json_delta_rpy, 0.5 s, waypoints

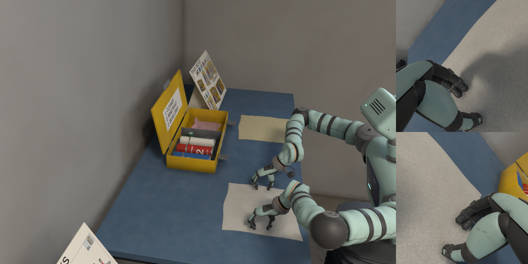R 505 -106 13, 0 0 -100, 100 0 0, 35, tips 13 15 104, 18 63 105, 3 63 105. L 503 123 12, 0 0 -100, -100 0 0, 36, tips 13 -15 104, 18 -64 105, 3 -63 105. Base. Camera 565 1129 946, 15 -86 -49, -98 -18 2

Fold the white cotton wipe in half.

{"right": {"position": {"x": 0.3, "y": 0.1, "z": -1.8}, "rotation": {"roll": 0.0, "pitch": 0.1, "yaw": 0.0}, "grip": 0.29, "thumb": {"thumb_x": 0.1, "thumb_y": 6.6, "thumb_z": 0.1}, "index": {"index_x": 0.0, "index_y": -8.0, "index_z": 0.0}, "middle": {"middle_x": 0.0, "middle_y": -6.7, "middle_z": -0.2}}, "left": {"position": {"x": -0.9, "y": 0.5, "z": -2.4}, "rotation": {"roll": 0.0, "pitch": 0.2, "yaw": 0.0}, "grip": 0.30, "thumb": {"thumb_x": -0.1, "thumb_y": -6.9, "thumb_z": 0.1}, "index": {"index_x": 0.0, "index_y": 7.5, "index_z": 0.1}, "middle": {"middle_x": 0.0, "middle_y": 6.4, "middle_z": 0.0}}}
